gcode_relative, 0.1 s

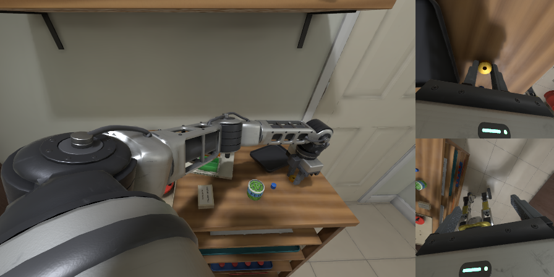R 361 -181 365, 0 0 -100, 0 -100 0, 110. L 581 185 25, 0 0 -100, -44 -90 0, 28. Base. Head 53 37. Camera 92 70 500, 48 64 -60, 80 -60 0

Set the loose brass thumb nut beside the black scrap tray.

T2 G91 G1 X-0.2 Y0.3 Z-2.0 A0.1 B0.1 C-0.2 S0.0
